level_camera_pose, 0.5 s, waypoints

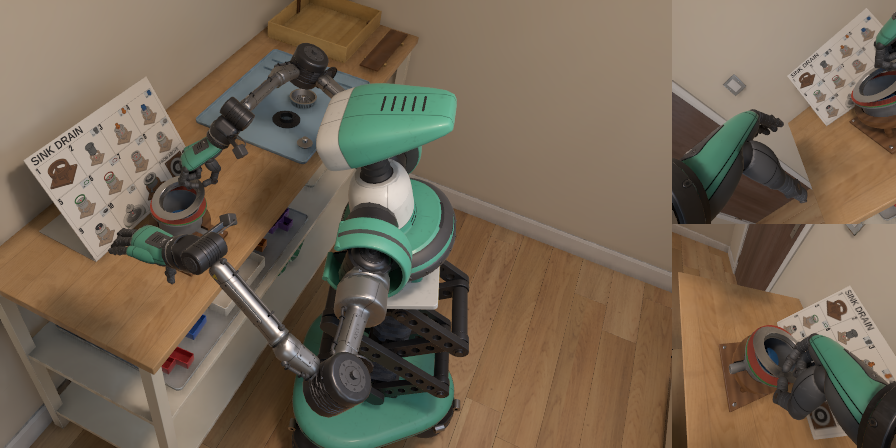R -235 1058 1105, 1 100 1, -94 1 -34, 2, tips 18 33 106, 19 56 106, 6 43 69, -10 41 61, -21 40 56. L -282 965 790, -29 94 18, 81 34 -48, 96, tips 15 12 123, 21 -106 124, 4 -106 125, -13 -107 122, -28 -104 102. Base. Camera 1235, 7 72 69, 100 -10 0
R441764526501600501406501466002t500500500i500500500m500500500r500500500l500500500 L429741448471594518581534452096t500500500i500500500m500500500r500500500l500500500 B500500500

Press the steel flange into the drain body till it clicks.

R441766524501600501406501466000t500506500i500495501m500500506r500499505l500499504 L430741448
